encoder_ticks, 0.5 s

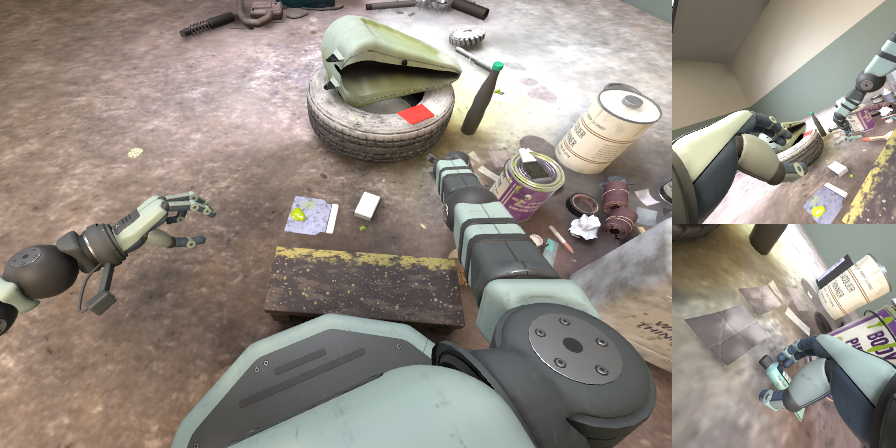R joints 68 28 0 16 25 -31 43, 527 -605 12, 2 0 -100, 9 -100 0, 44, tips 13 11 104, 20 67 105, 5 68 105, -8 34 55. L joints 118 62 39 120 -18 -20 -74, 441 83 327, 1 -73 -68, -49 59 -64, 36, tips 13 -15 105, 20 -64 105, 5 -64 105, -9 -34 56. Torso joints 17. Camera 117 -26 737, 50 -20 -84, -37 -93 0
2822,2365,2053,2228,2335,1691,2537,44,13,11,104,20,67,105,5,68,105,-8,34,55,3388,2755,2493,3411,1839,1819,1209,36,13,-15,105,20,-64,105,5,-64,105,-9,-34,56,17

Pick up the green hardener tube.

2835,2367,2074,2251,2355,1713,2514,36,13,16,104,20,62,105,5,62,105,-8,34,56,3389,2755,2493,3411,1839,1819,1210,36,12,-15,104,20,-64,105,5,-64,105,-9,-34,55,17
